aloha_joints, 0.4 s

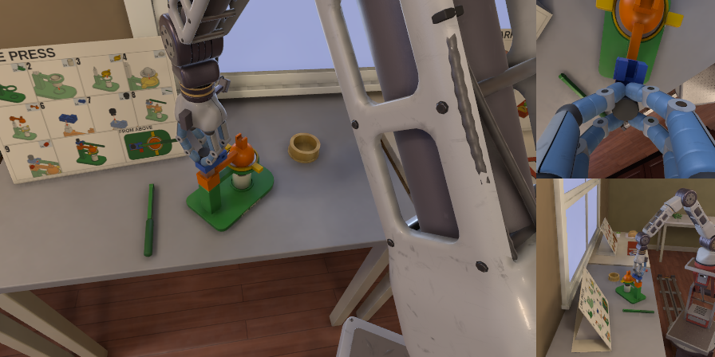R joints 37 37 102 0 41 149, 618 -341 1064, 0 0 -100, -99 11 0, 0, tips 19 -6 146, 18 7 146, -18 10 146, -18 -10 146. Torso joints 577. Base. Camera 351 78 1565, 18 -62 -76, -93 -35 6
[0.648, 0.649, 1.773, 0.002, 0.719, 2.605, 0.00, 0.019, -0.006, 0.146, 0.018, 0.007, 0.146, -0.018, 0.010, 0.146, -0.018, -0.010, 0.146, 0.577, 0.000, 0.000, 0.000]

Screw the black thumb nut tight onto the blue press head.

[0.649, 0.645, 1.775, 0.005, 0.719, 2.837, 0.26, 0.019, -0.026, 0.146, 0.018, 0.026, 0.147, -0.018, 0.026, 0.147, -0.018, -0.026, 0.147, 0.577, 0.000, 0.000, 0.000]
